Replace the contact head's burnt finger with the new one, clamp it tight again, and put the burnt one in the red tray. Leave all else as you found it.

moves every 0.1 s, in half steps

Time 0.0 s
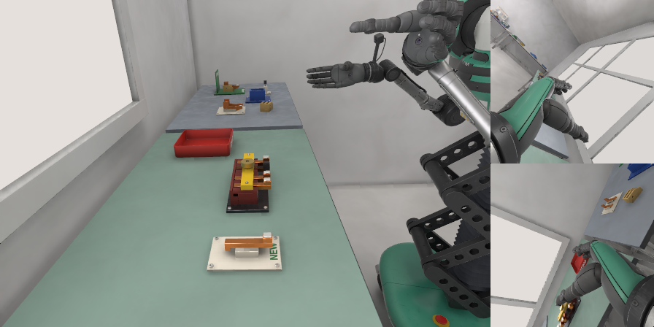C525 R561539499424488436435521573096t515488623i521606624m504606625r487607622l472604602e684583527 L548500367407485467464527589096t515512623i521394624m504394625r487393622l472396602e629570360

hold
B502504503
B505513510
B510526519
B515539528
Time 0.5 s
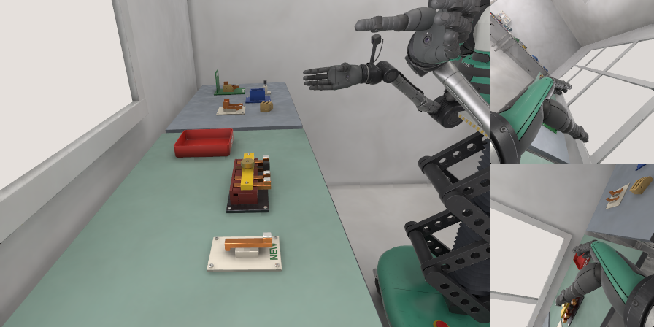C525 R556539489427487433432521570096t515488623i521606624m504606625r487607622l472604602e679583523 L548499358408484464461528588096t515512623i521394624m504394625r487393622l472396602e628570354

B519550535
B521556540
B521559542
B521557542
B519553539
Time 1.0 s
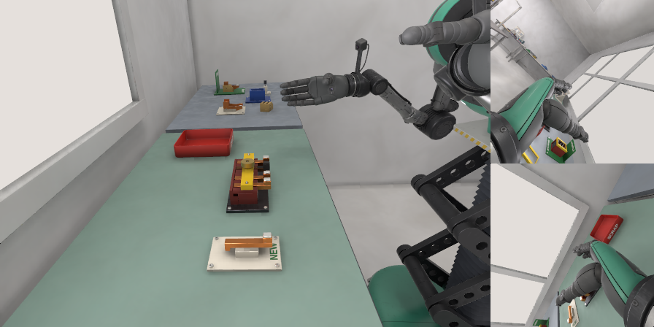C525 R534539443437488423423521560096t515488623i521606624m504606625r487607622l472604602e652583497 L545500311414485451448527581096t515512623i521394624m504394625r487393622l472396602e626570322

B517546533
B513536525
B509523517
hold
hold
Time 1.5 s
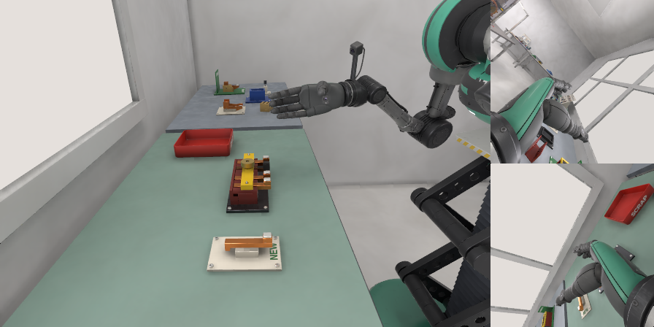C525 R527539421442488419419521555096t515488623i521606624m504606625r487607622l472604602e639583480 L547500291418485445443527578096t515512623i521394624m504394625r487393622l472396602e627570304

hold
B501501501
Li501500500r500508501l500501501
Li502500500m501500500r500538496l502520507
Lm502500500r502562471l505552498
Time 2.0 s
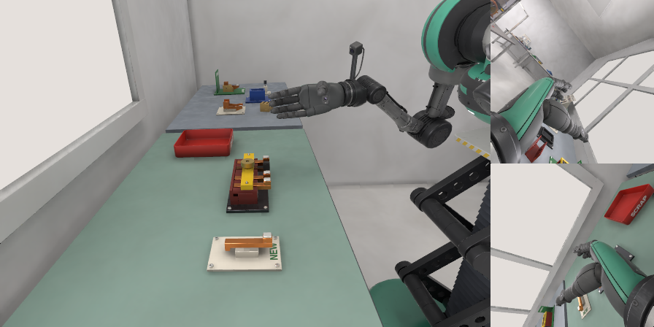C525 R527539421443488419419521554096t515488623i521606624m504606625r487607622l472604602e639583480 L547500291418485445443527578096t515512623i523395624m505394625r487422620l473410608e627570304

L502496505i502500500r503552451l507561471
Lr503524452l505539452
Lr501504474l502512465
Ll500499484
hold
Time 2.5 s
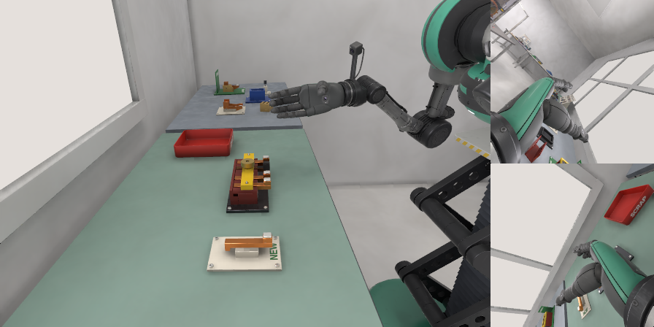C525 R527539422443488419419521554096t515488623i521606624m504606625r487607622l472604602e639583480 L547500291418485445443527578096t515512623i524395624m506394625r490460567l479461562e627570304

Rm500499500 Ll500499497
Ri498500500m500485500r500492501l500499501
Ri496500500m500453485r500462496l502480507
Ri495500500m501446465r502438471l505448498
Rm502461454r503449450l507439471
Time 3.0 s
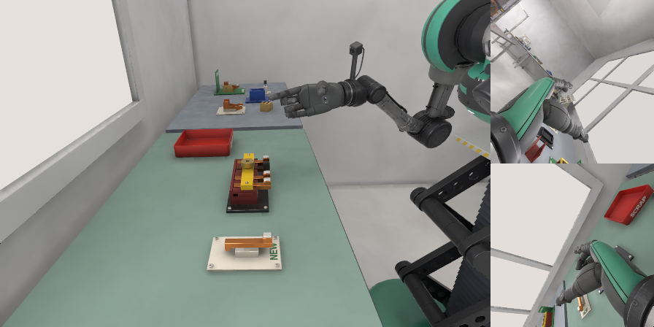C525 R527539422443488419419521554076t515488623i517605624m505552599r488551604l475563606e639583480 L547500291418485445443527578096t515512623i524395624m506394625r490460567l478461560e627570304

Ri498500500m502484466r503476452l505461452
Rl502488465
Rr500500492l500501484
hold
R498500506504500499500t500505501i500495501m500500499r500500499l500501497 L495502502501502496500t500495501i500509501m500506500
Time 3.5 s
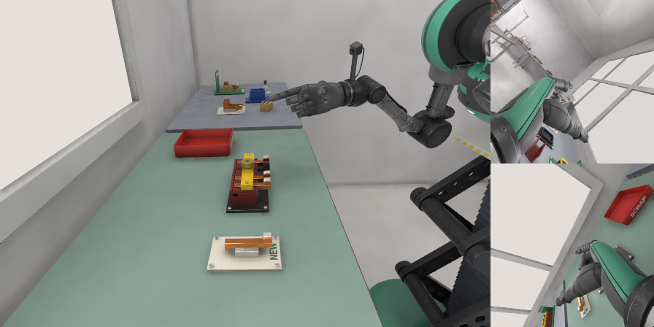C525 R527539422443488419419521555072t515488623i515605624m506543575r490540567l479539561e639583480 L547500291418485445443527578096t515512623i524395625m506394625r490460567l478461560e627570304

R495500515511500500500t500511502i500489502 L485510505501504490500t500489501i500514501m500511500
R490500528520498498500t500512501i500488501 L471518511500506481500t500489501i500513500m500512500
R485502541529498497500t500512500i500487500 L457528514502510471500t500488500i500511500m500512500
R482504551535498498500t500510500i500489500 L447532517504512465500t500488500i500512500m500512500
R481504553536498496500t500511500i500488500 L445534517505512463500t500488500i500511500m500512500e473492497
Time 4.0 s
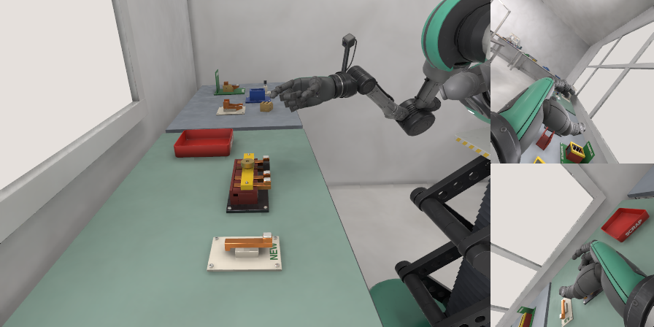C525 R523541431444508418418509557043t515506625i515585625m506544574r490540566l478539560e633578494 L537507295413506452457537582062t515493624i524418625m506414625r490460567l478461560e624570305

R481502553538498494500t500512500i500488500 L445534517505512463500t500489500i500505500m501511500e470490496
R479502552537498496500t500510500i500488500 L445536517505514463500t500496500i500503500m501505500e466490499
R479504552537498496500t500509500i500489500 L445534519505514463500t500497500m500503500e463492504
R479504552537500496500t500509500i500495500 L446534521505514463500t500498500i500502500m500502500r500500499e459490507
R481502553537500496500t500503499i500495499 L447532524505512463500t501485498i499508499m500508498r500500498l501500498
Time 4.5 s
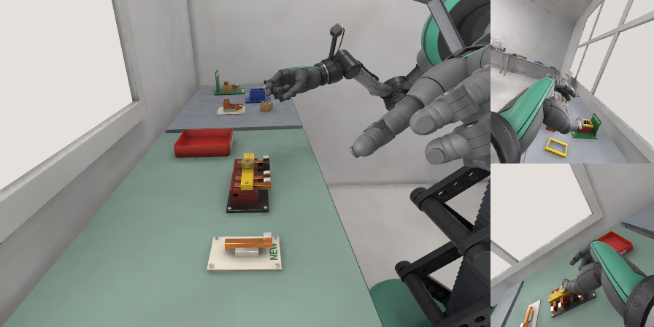C525 R518543445446538424417493556020t515522625i516570626m506544574r490540566l478539560e627563513 L522517301415536463481544588046t515484624i524423625m506423625r490460566l478461560e614567305

R482506551537498496500t502521494i503476492m500500498r500501498l501500498e486430552 L450532527505512463500t500498500i500502500m500501500r500499500l501500500
R480504550537498496500t500503500i500499500m500500501r500501500l501500500 L453530530504516465500i500498500
R480504550537498496500t501511498i501492498m500500499r500500499l500500499 L455528531501522468500r500500501l500500501
R481504548537498496500t499493502i498512503m500500501r500500501l500500501 L458528534498524470500
R481504548538498494500 L461526537497526471500m500499500
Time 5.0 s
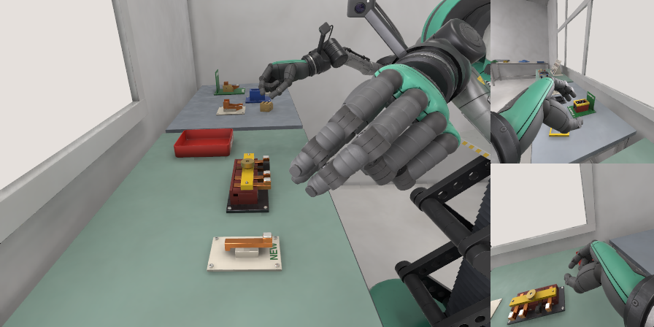C525 R513546459450563441415478548008t516530623i516563624m506544574r490540565l479539559e624546525 L510526310424561477510546588045t515483624i524423625m506423625r490460566l479461560e605565308

R480504550538498494500 L462526542499526472500
R482506551537498496500 L464526542497526471500
R483506549537498496500 L465524545497526471500e470484506
R481506548537498496500 L466524547499526472500e468484508
R481504548537498496500 L466524549499526472500e466484513
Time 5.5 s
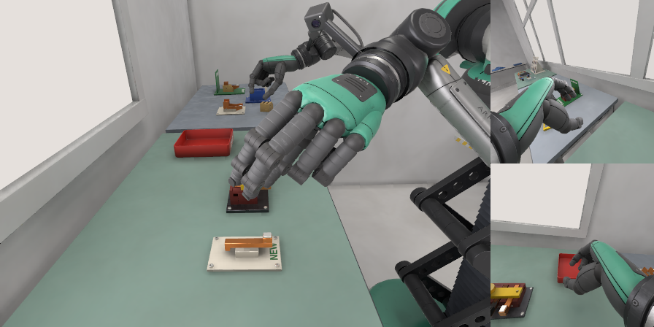C525 R508548471453580462413467538015t515525624i515568625m506544574r490540566l479539560e621535529 L502533321437577490539542582045t515483624i524423625m506423625r490460566l479461560e597561310

R481506548537498496500 L467524550497528471500
R481506548537498496500 L471520551497528471500
R483508549537498496500 L475520553498528476500
R481508546537498496500 L477518551497530480500
R482508545537500496500 L479518552496534482500
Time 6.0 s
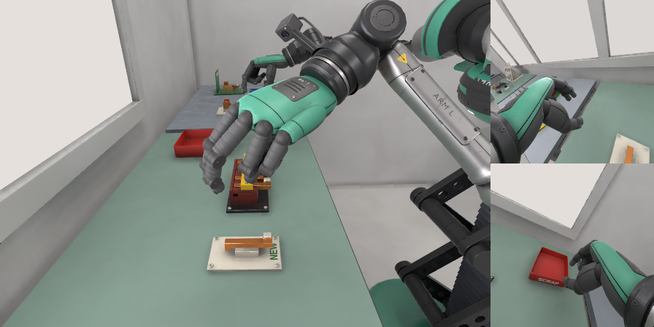C525 R503551486457590493411460521015t515525624i515568625m506544574r490540566l479539560e618533529 L494540337458591502569531565045t515483624i524423625m506423625r490460566l479461560e589558315

R484508539531500496500 L481516555496534482500
R489506530522498497500 L484514556495534483500
R493502519513498498500 L486514559495534483500
R497500508506500500500 L488514557495534483500
L487514559495536483500
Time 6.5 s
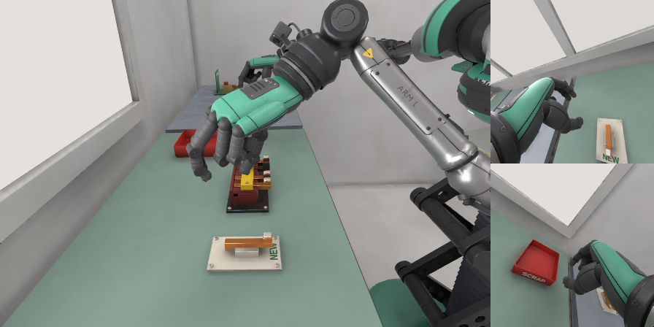C525 R501552492459591506410458515015t515525624i515568625m506544574r490540566l479539560e616533528 L491544352475597507590521538045t515483624i524423625m506423625r490460566l479461560e583555320

L488514557495536483500
L489512560497534484500
L492512559496534486500
L494512557496536488500e481482517
L497512556494536492500
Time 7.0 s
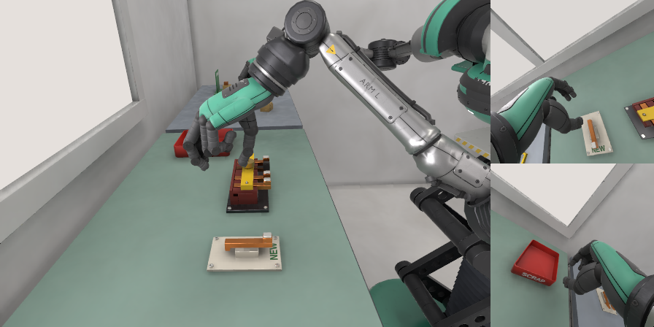C525 R501552492459591506410458515015t515525624i515568625m506544574r490540566l479539560e616533528 L489548368491599508599509506045t515483624i524423625m506423625r490460566l479461560e577551325

L500510555496536494500
L502512554498538495500
L502510554498538495500
L501512556496538494500
L501510556496538494500
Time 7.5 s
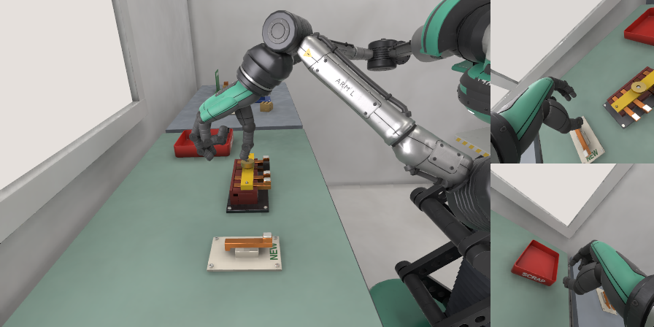C525 R501552492459591506410458515015t515525624i515568625m506544574r490540566l479539560e616533528 L490551382499600505596503472045t515483624i524423625m506423625r490460566l479461560e574548331

L504510554498538493500
L505510553498538493500
L505510553498538495500
L507510553498538499500e487482519
L508510549499538502500e489480507
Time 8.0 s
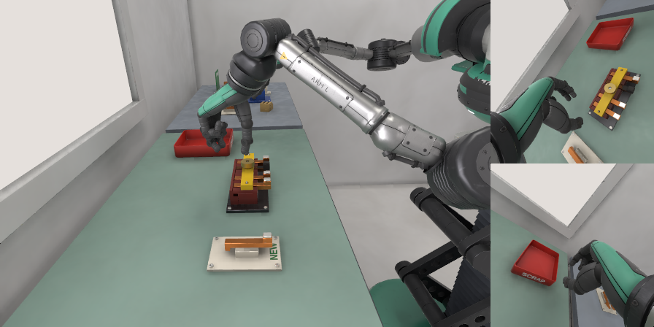C525 R501552492459591506410458515015t515525624i515568625m506544574r490540566l479539560e616533528 L491554397504600501580497440045t515483624i524423625m506423625r490460566l479461560e570544337

L507510545501538503500e491484507
L507510545501538503500
L509510546501538503500
L509510546501538503500
L509510546503536503500
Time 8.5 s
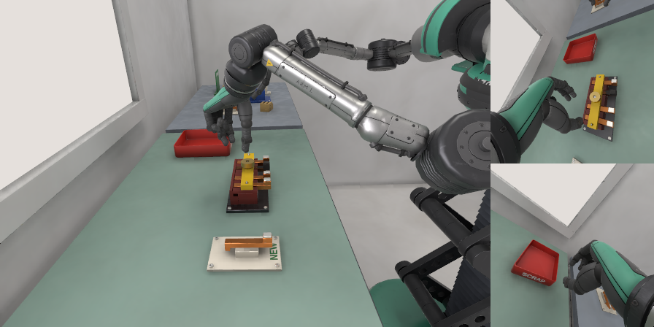C525 R501552492459591506410458515015t515525624i515568625m506544574r490540566l479539560e616533528 L493557407503600500557498418045t515483624i524423625m506423625r490460566l479461560e568541342

L509510546503536503500
L509508539501532504500
L507506528501524503500
L505504517502514501500
L502502507500506500500
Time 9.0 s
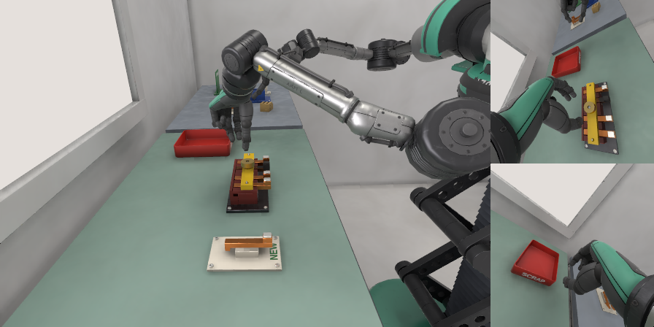C525 R501552492459591506410458515015t515525624i515568625m506544574r490540566l479539560e616533528 L495559416501600500535500406045t515483624i524423625m506423625r490460566l479461560e567539349

hold
hold
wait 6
R503498499
hold
hold
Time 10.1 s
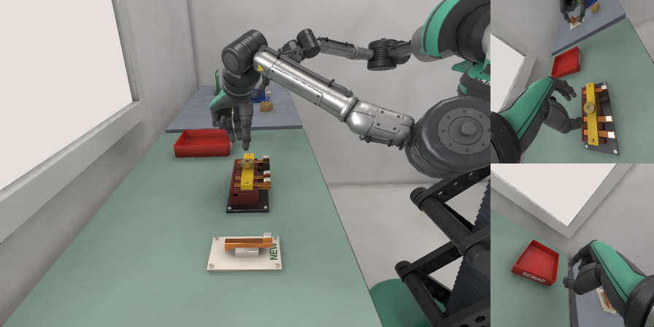C525 R501552492459591506410458515015t515525624i515568625m506544574r490540566l479539560e616533528 L495559417501600500534500406045t515483624i524423625m506423625r490460566l479461560e566538349

hold
L506518502499502502500
L513538507499504502500
L518554509497504501500
L516552508497504501500
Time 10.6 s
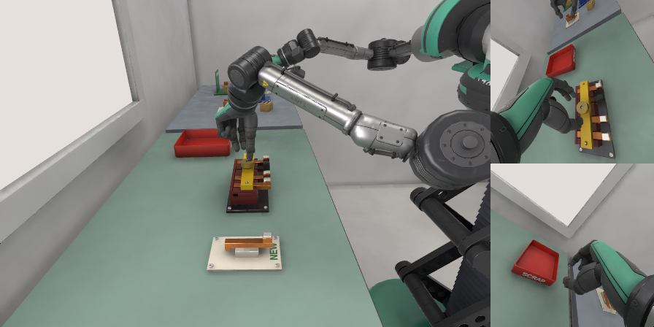C525 R501552492459591506410458515015t515525624i515568625m506544574r490540566l479539560e616533528 L498568418500600499532499405045t515483624i524423625m506423625r490460566l479461560e568543349

L511546506
L506534502
L502520501
L500506500
hold
hold
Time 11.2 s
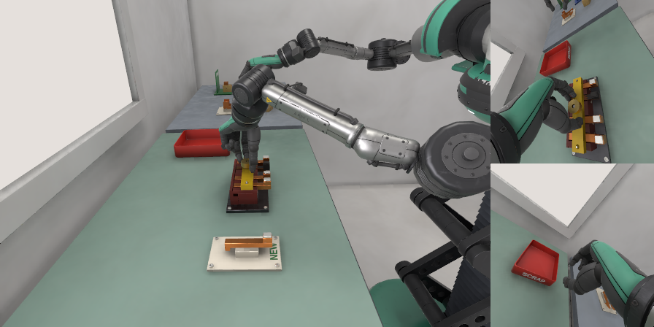C525 R501552492459591506410458515015t515525624i515568625m506544574r490540566l479539560e616533528 L499574419499600499531499405045t515483624i524423625m506423625r490460566l479461560e570546348

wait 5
Lt500495500i500505500m500505500
hold
Lt500495500i500505500m500505500
Lt500496500i500505500m500505500
Lt500496500i500505500m500505500
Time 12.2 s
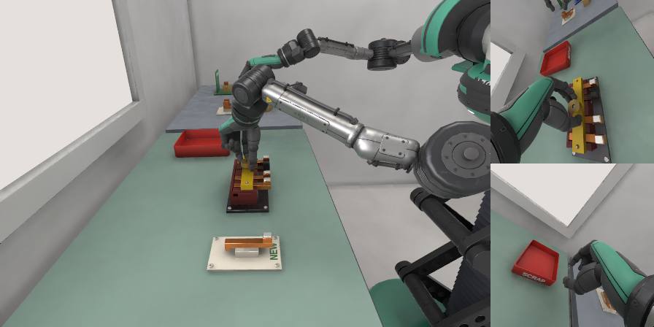C525 R501552492459591506410458515015t515525624i515568625m506544574r490540566l479539560e616533528 L499574419499600499531499405033t515478624i524429625m506429625r490460566l479461560e570546348

Lt500496500i500505500m500505500
Lt500496500i500499500m500501500
Lt500496500i500499500
L503498499t500495500
Lt500495499i500504500m500504499r500500499
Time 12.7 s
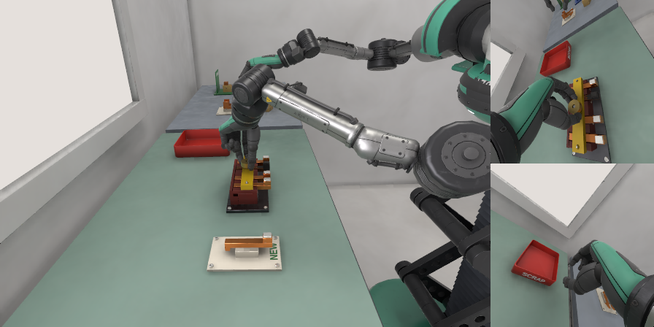C525 R501552492459591506410458515015t515525624i515568625m506544574r490540566l479539560e616533528 L499574419499600499531499405027t515473625i524430625m506431626r490460566l479461560e570546348

Lt501487496i499509498m500509497r500500497l500500498
Lt502479493i498513497m499514495
L500498500500494500500t502478493r500500497l501500497
L500498500500484500500t502483495i499508498m500510497r500500497
L500498500500460500500r500500497l501499498
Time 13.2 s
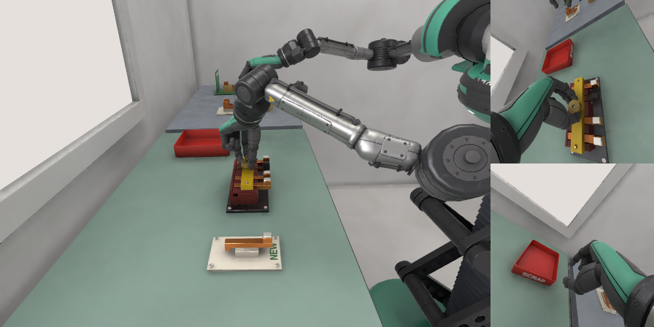C525 R501552492459591506410458515015t515525624i515568625m506544574r490540566l479539560e616533528 L499574419499600499536499407023t515471624i524433625m506434625r490460562l479461557e570547348

L502500501499428502500r500500497l500500498
L502502501497406501500r500500497l500500498
L502502501498400499500t503481494i498509497m499509496l500500498
L500504500500398500500t503479493i498510497m499511496r500499498l500499498
L500504500499398502500t503477491i498512496m500512495l500499498
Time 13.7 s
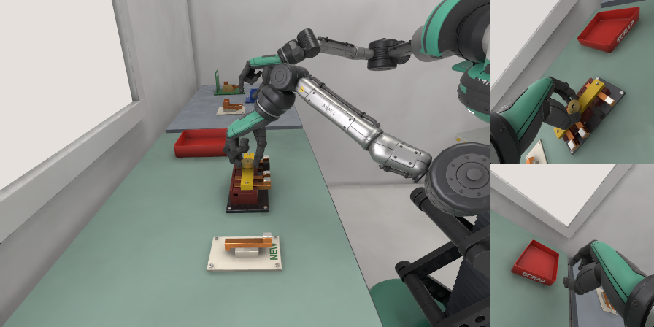C525 R501552492459591506410458515015t515525624i515568625m506544574r490540566l479539560e616533528 L499573419499600500595501469023t515471624i524433625m506434625r491460558l479460553e575554348

R500500500 L500504500497408501500t503475491r499499498l500499498
L500504500498428499500e494488547
L500502500498454499500r499499499l500499499
L498502499498478499500
hold
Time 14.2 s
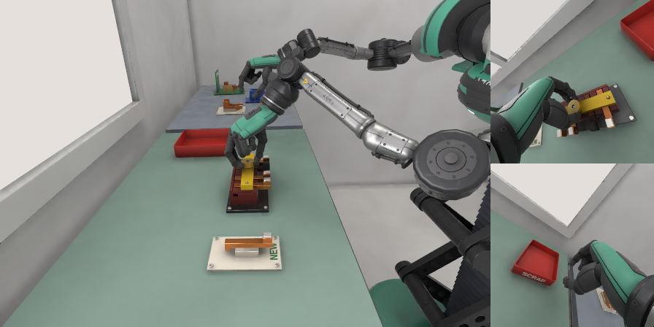C525 R501552492459591506410458515015t515525624i515568625m506544574r490540566l479539560e616533528 L499573419498600500599502515022t514471624i524433625m506434625r490459556l478458551e574553358

Lt504475491r500498499
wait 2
Lt502487496i499506499m500506498
Lt500501500i500501500m500501500r500501500
Li500499500m500499500
Lt500501500i500498500m500498500
Lt500501500i500497500m500497500
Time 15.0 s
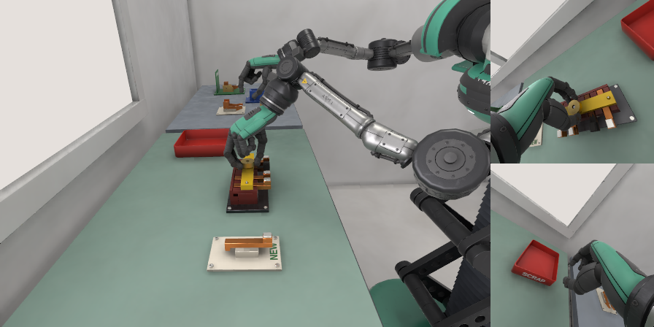C525 R501552492459591506410458515015t515525624i515568625m506544574r490540566l479539560e616533528 L499573419499600499599501514027t514475624i525432625m506432625r490458556l478458551e574553358

Lt500502500i500497500m500497500
Lt500509500i500492500m500492500r500501502l500501503
Lt501510500i499492500m500491500r500502506
Lt501507500i499495500r500501505l501502506
Ll500501503
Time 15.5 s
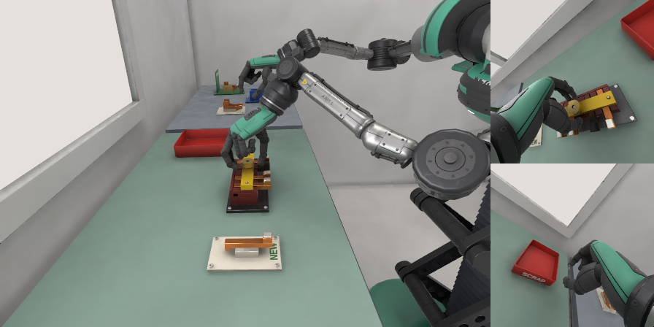C525 R501552492459591506410458515015t515525624i515568625m506544574r490540566l479539560e616533528 L499573419499600499599501514046t515484624i524423625m506422625r490460561l478460556e574553358

Lr500500502l500500503
Li500499500r500500502l500500502
L506498500r500500502
L518494502r500500502e501502492
L524492492503500499500r500500502l501500501
L524492475r500500502
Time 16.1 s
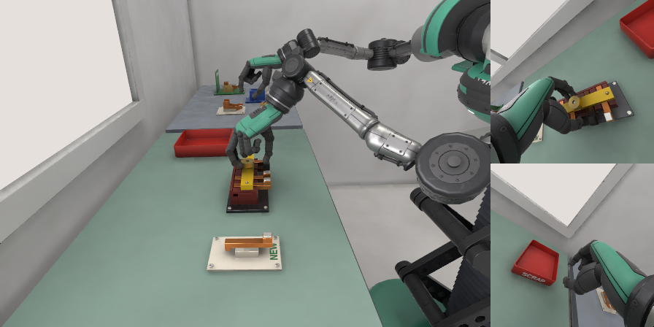C525 R501552492459591506410458515015t515525624i515568625m506544574r490540566l479539560e616533528 L502572418499600500599501514048t515485624i524420625m506422625r490460565l479460559e575553356

L525498466500500500500
L532500471i499504500l500501501e508516465
L538498488i499506500e502504471
L538498511i500506500e498498487
L524498540i500504500e493490519
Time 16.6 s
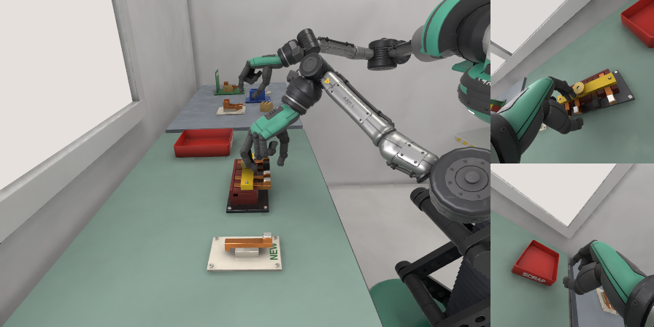C525 R501552492459591506410458515015t515525624i515568625m506544574r490540566l479539560e616533528 L510572414498600500599502515047t515485624i523424625m506422625r490460566l479461560e576556348

L504500572e488480553
L483500579e479464558
L465502556i502495501m501498501e474454537
L457504519501500498500i501497500m502492502e475458510
L460504488m501491503e482472490
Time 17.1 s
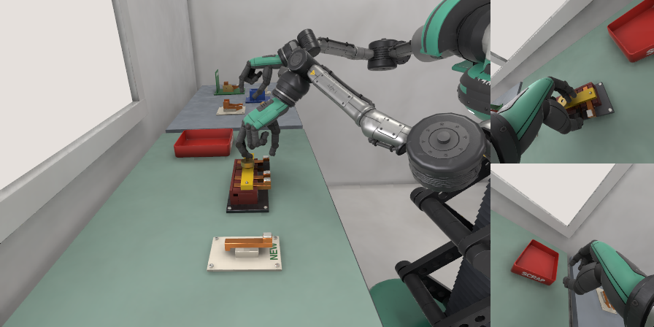C525 R501552493459591506410458515015t515525624i515568625m506544574r490540566l479539560e616533528 L505572427499600499599501514044t515484624i524423625m507427624r490460566l479461560e571548358

L473502456m500490503
L493500425i500499500m499491502
L512500417
L531500443i499501500m498503500
L539500480i498507500m500505499
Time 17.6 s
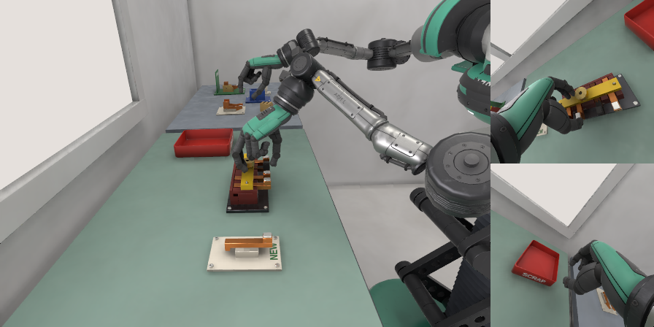C525 R501552492459591506410458515015t515525624i515568625m506544574r490540566l479539560e616533528 L507572413499600500599501515050t515485624i524420625m506417626r490460566l479461560e572550345

L538498511i499505500m500505499
L523500542
L502500571i500500499
L483500577i502497500e487474567
L466502554i502494501
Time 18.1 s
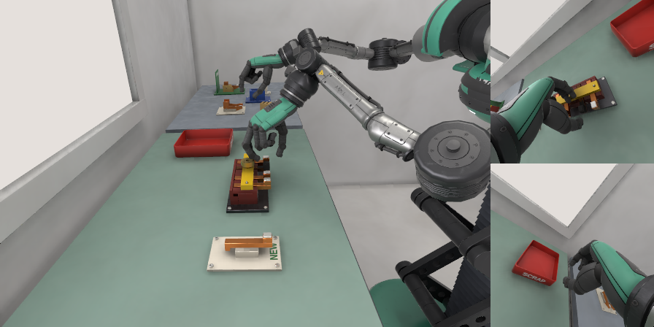C525 R501551492458591506410458515015t515525624i515568625m506544574r490540566l479539560e616533528 L509571425499600500599501515043t515485624i524423625m505429624r490460566l479461560e572549354

L457506519m502492502
L460504488m501491502
L473504456m501490503
L491502425m500491502
L511502415
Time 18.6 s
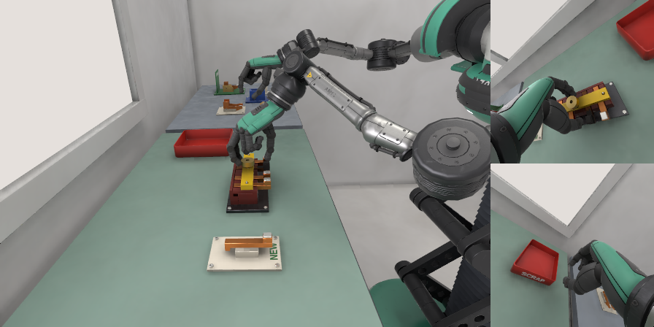C525 R501552493459591506410458515015t515525624i515568625m506544574r490540566l479539560e616533528 L503571418499600500599501514052t515484624i526418626m508416626r490460566l479461560e571548352

L531500443m498503500
L539500480i498507499m499504499
L536498511i499506499m499505499
L524498540e496494524
L502500571i500502500
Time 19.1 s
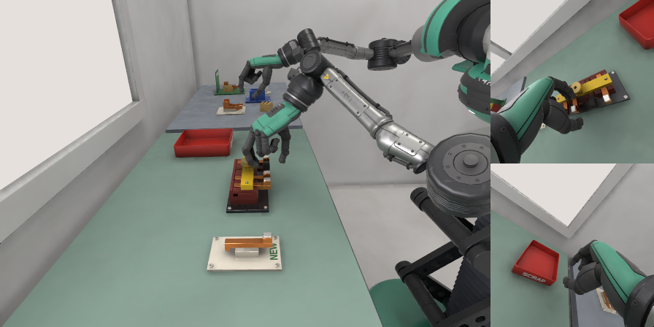C525 R501552492459591506410458515015t515525624i515568625m506544574r490540566l479539560e616533528 L511571418499600500599501515045t515485624i522428624m506422625r490460566l479461560e573551346

L483500577
L466502554i501496501
L459506519i500497501m502492502
L460504488m502491502
L471504456m501490503
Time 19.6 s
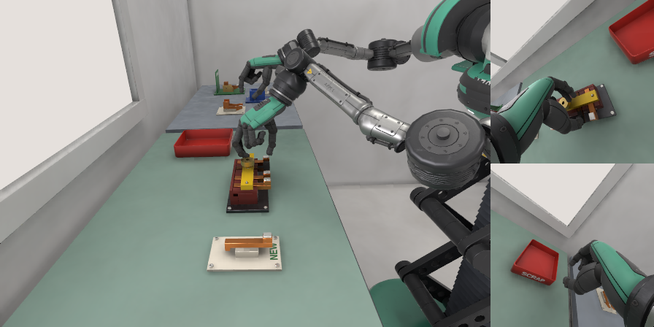C525 R501552493459591506410458515015t515525624i515568625m506544574r490540566l479539560e616533528 L504571427499600500599501514045t515484624i523423626m508425624r490460566l479461560e570546357

L491502423m500490502
L511502415m499496501
L531500443m498503500
L539500480i499507499m499504499e508512471
L536498511i500505499m499505499
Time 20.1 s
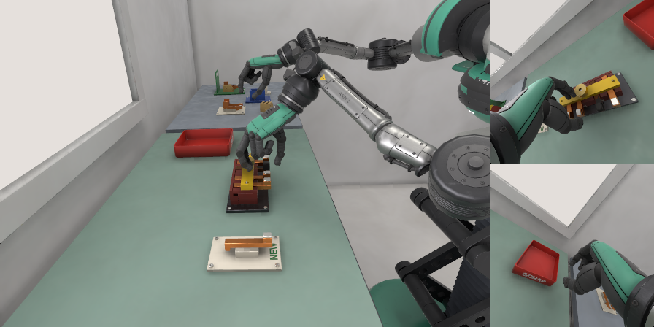C525 R501552492459591506410458515015t515525624i515568625m506544574r490540566l479539560e616533528 L508571413499600500599501515049t515485624i523422626m507418626r490460566l479461560e573551344

L524500540
L503500569i501500500
L484500575i502497501
L466502554i502494501
L458506521i500498500m501492502
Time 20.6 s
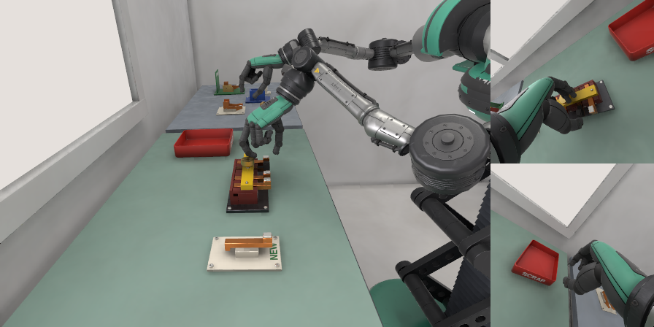C525 R501552492459591506410458515015t515525624i515568625m506544574r490540566l479539560e616533528 L507570427499600500599501515044t515484624i524423625m506428624r490460566l479461560e571547356

L459506490m501491502
L471504456m501490502
L491502423m500491502e502512435
L511502415m498496501
L530500445m498502500
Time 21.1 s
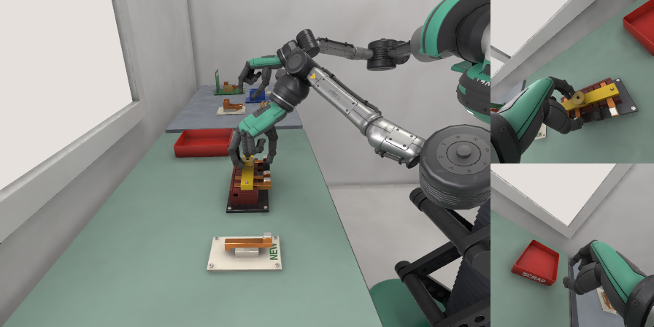C525 R501552492459591506410458515015t515525624i515568625m506544574r490540566l479539560e616533528 L504571414499600500599501515051t515484624i524419625m507417626r490460566l479461560e571548347

L540500484i499505500m499504500
L538500513m500505499
L524500540
L503500569
L483500572i502496500
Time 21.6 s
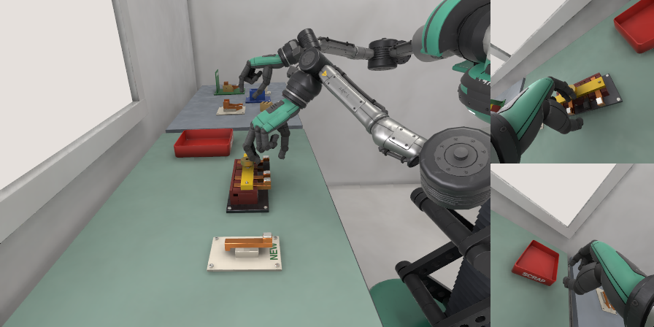C525 R501551492458591506410458515015t515525624i515568625m506544574r490540566l479539560e616533528 L511570422499600500599501515043t515485624i523425625m505427624r490460566l479461560e572550350

L464502553i502494501
L457506519i501498500m501493502
L460504488m500492502
L470500466i499501500m500494502
L483498452
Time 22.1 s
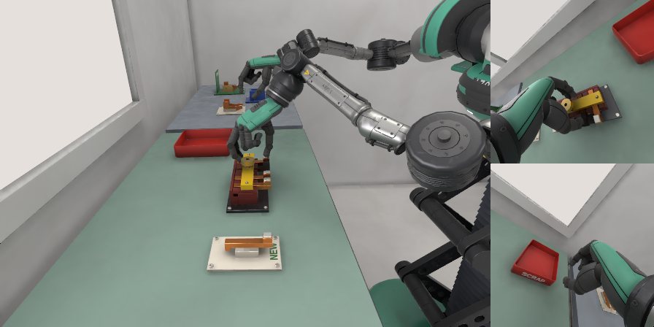C525 R501552492459591506410458515015t515525624i515568625m506544574r490540566l479539560e616533528 L502571423499600500599501514049t515484624i524422625m507418626r490460566l479461560e570546356

L488500457m499501500e498500465
L483500477m499503499
L481500493m500503499
L489500500
hold
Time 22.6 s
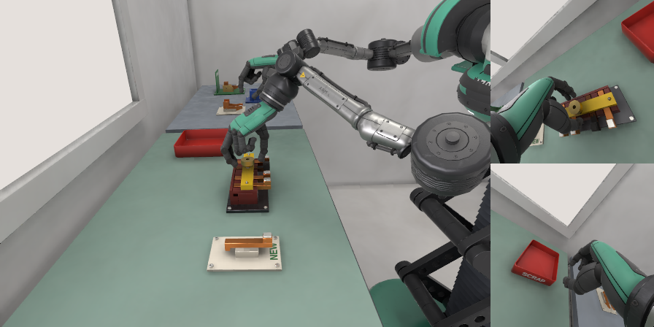C525 R501552492459591506410458515015t515525624i515568625m506544574r490540566l479539560e616533528 L499571419499600500599501515047t515485624i523423626m507421625r490460566l479461560e570546352

Lm500501500
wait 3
Lt500495500i500505500m500505500
hold
Li500505500m500505500
Lt500496500i500505500m500505500
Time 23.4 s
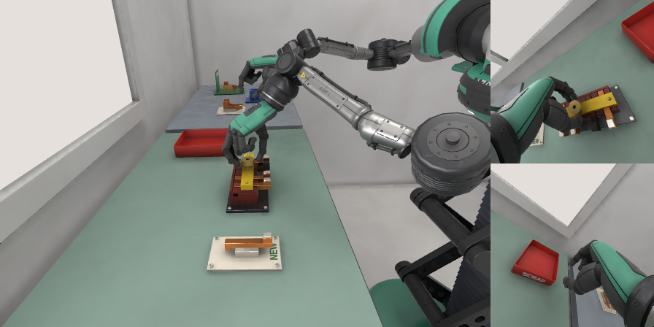C525 R501552492459591506410458515015t515525624i515568625m506544574r490540566l479539560e616533528 L499571419499600500599501515038t515480624i523428626m507427625r490460566l479461560e570546352

Lt500496500i500505500m500505500
Lt500496500i500505500m500505500
Lt500496500i500505500m500505500
Lt500496500i500506500m500505500
Lt500496500i500501500m500501500
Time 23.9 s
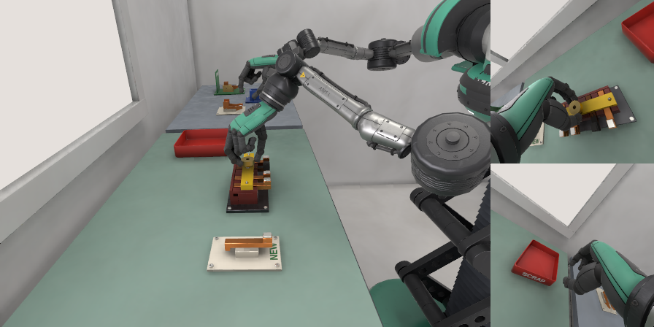C525 R501552492459591506410458515015t515525624i515568625m506544574r490540566l479539560e616533528 L499571419499600500599501515026t515475625i524434626m507434626r490460566l479461560e570546352

Lt500497499i500503499m500502499l500500499
Lt500491498i499505498m499505498r500500498l501499498
Lt501486496i499508497m499508497r500500497l501500497
L502494501i499508498r500500497l501500497
L503482499t501486496i499508498r500500497
L503470499m500508497r500500497l501500498
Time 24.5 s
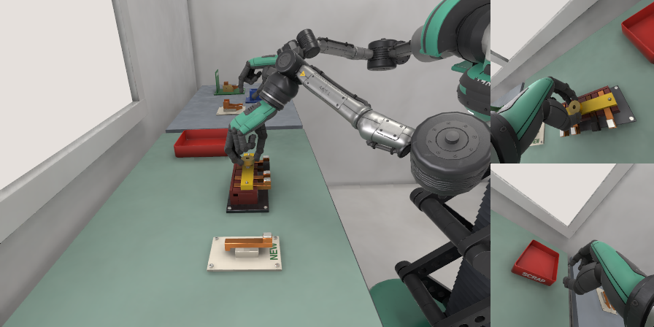C525 R501552492459591506410458515015t515525624i515568625m506544574r490540566l479539560e616533528 L499570419499600500599501515023t516473624i524435625m506435625r490460562l479461556e569545352

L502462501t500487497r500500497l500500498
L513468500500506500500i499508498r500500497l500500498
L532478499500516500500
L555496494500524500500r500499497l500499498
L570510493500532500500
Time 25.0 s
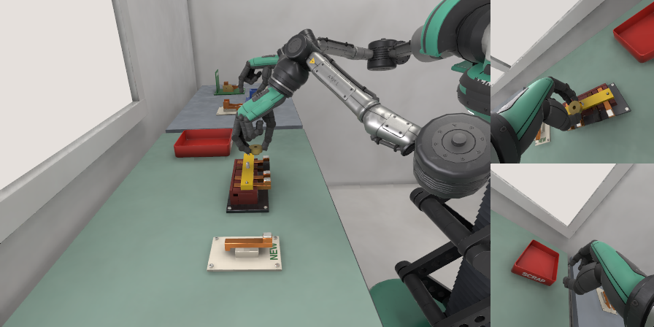C525 R501552492459591506410458515015t515525624i515568625m506544574r490540566l479539560e616533528 L505564419499600500600501505023t515474624i524436625m506435625r490460558l479460553e570546348

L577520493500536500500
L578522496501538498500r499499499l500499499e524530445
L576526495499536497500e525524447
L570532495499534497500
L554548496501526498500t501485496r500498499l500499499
